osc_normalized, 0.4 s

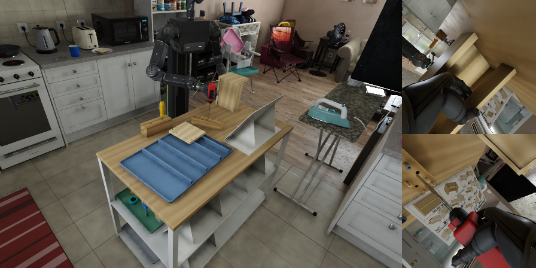R 634 -189 1016, 96 -28 -4, 28 95 -11, 31, tips 13 -2 106, 22 45 100, 4 38 100, -12 40 99, -24 48 90. L 444 184 905, 97 23 1, -23 97 9, 23, tips 12 -20 104, 17 -56 105, 3 -56 105, -10 -55 102, -23 -52 92. Base. Camera 1633 -1054 1646, -64 51 -57, 58 81 7

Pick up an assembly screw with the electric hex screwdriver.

[0.000, 0.000, 0.000, 0.000, 0.000, 0.000, 0.62, 0.000, 0.000, 0.000, 0.000, 0.000, 0.000, 0.000, 0.000, 0.000, 0.000, 0.000, 0.000, 0.000, 0.000, 0.000, 0.000, 0.000, 0.000, 0.000, 0.000, 0.000, 0.39, -0.035, 0.286, 0.158, 0.005, -0.172, 0.070, -0.005, -0.103, 0.042, -0.004, -0.060, 0.017, 0.000, -0.010, 0.000, 0.000, 0.000, 0.000]
